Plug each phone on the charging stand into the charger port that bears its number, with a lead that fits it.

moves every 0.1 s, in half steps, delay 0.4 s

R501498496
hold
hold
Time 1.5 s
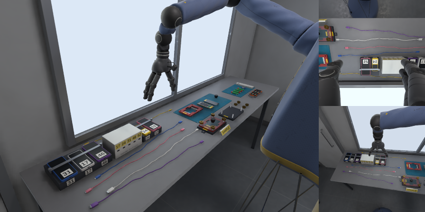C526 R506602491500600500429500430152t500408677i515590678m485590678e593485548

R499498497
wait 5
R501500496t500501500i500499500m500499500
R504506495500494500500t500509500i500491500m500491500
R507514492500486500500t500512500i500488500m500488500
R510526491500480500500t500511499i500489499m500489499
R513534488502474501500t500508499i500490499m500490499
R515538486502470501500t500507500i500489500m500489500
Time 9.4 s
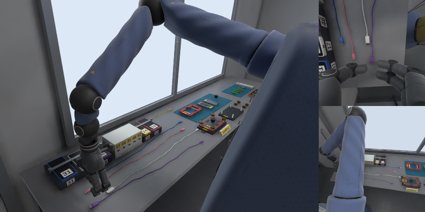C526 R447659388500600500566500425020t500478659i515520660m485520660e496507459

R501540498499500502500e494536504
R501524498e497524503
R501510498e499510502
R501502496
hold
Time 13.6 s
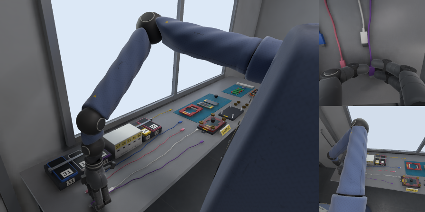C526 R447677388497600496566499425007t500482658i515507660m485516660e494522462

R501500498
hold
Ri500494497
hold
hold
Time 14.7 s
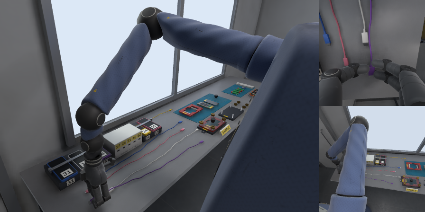C526 R447672388497600496566499424006t500483659i515508661m485515660e495518462

R525440545498526499500
R529464555497532497500
R530484559497534497500
R530496559498534499500
R533498558498534499500e555504553
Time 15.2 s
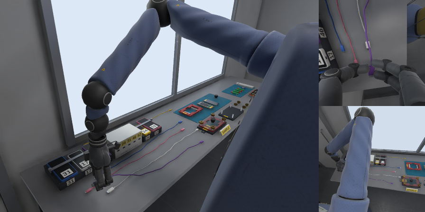C526 R451655397496600496553498415006t500483659i515508661m485515660e506505471

R533498558498534499500e555504549
R531498557498534499500e560510553
R533500558498532499500e562512552
R532498560498534499500e565512550
R532496560497534501500e568508547
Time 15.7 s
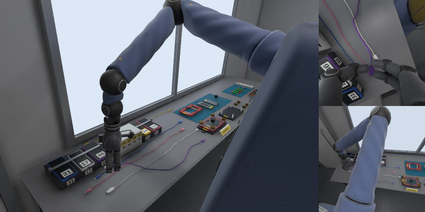C526 R460653414495600494522495403006t500483659i515508661m485515660e522506487

R533498558497534501500t500506497e566508542
R531498557497534501500e566510540
R531498557498534499500e570510542
R533498558498534499500e570510537
R533498558499532502500e569508533
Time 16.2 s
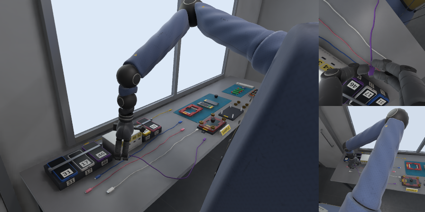C526 R469653431492599493489492401006t500483659i515508661m485515660e540508500

R533498558499534502500e575510535
R533498558499534502500
R531502556499532502500e580542537
R529508555499532502500e580554537
R526530547499528502500e560550528
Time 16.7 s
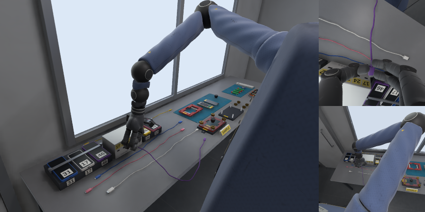C526 R478653448488599494458490410006t500483659i515508661m485515660e559510510

R519552536499520502500e533546516
R507560528500514500500
R495554526502510501500
R488534523502506501500
R485514518
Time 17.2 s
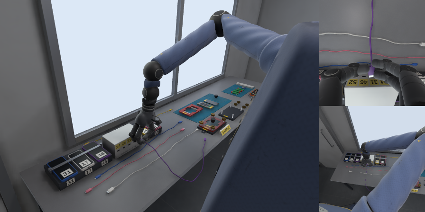C526 R485660462485599496435487425006t500483659i515508661m485515660e576522517

R490502509
hold
hold
hold
R499498497
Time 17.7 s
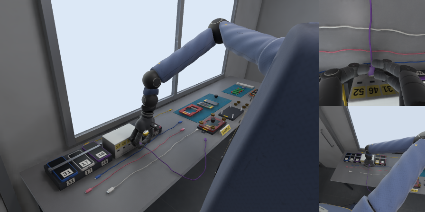C526 R483669468485599497432487428006t500483659i515508661m485515660e575528518

hold
hold
R499496496
hold
R499498497
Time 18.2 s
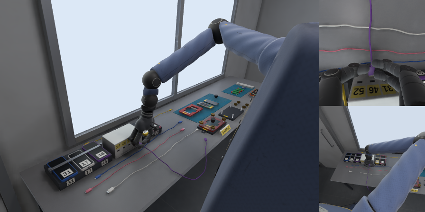C526 R483669468485599497432487428006t500483659i515508661m485515660e575528518

hold
hold
hold
hold
hold
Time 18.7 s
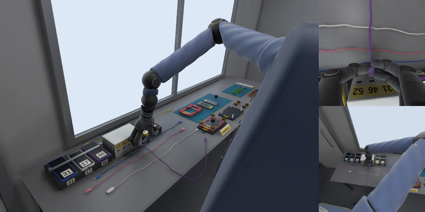C526 R482669468485599497432487428006t500483659i515508661m485515660e574528518

hold
hold
hold
hold
hold
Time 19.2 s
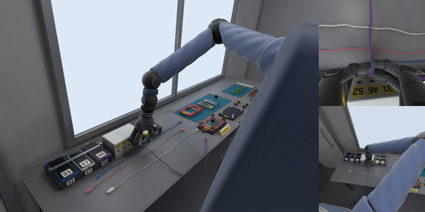C526 R482669468485599497432487428006t500483659i515508661m485515660e574528518

hold
hold
hold
hold
hold
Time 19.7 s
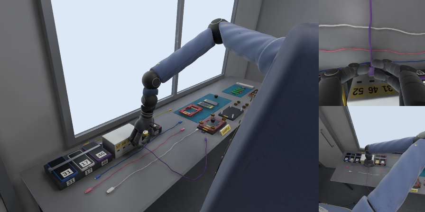C526 R482669468485599497432487428006t500483659i515508661m485515660e574528518

hold
hold
R494494500499500504500
R488494504498498506500
R489496507
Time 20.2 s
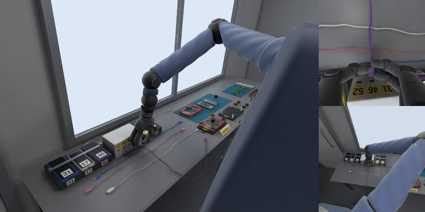C526 R482669468485599497432487428006t500483659i515508661m485515660e574528518

R490498505499498502500e502500501
R490500505
R492500504
R496500501
hold
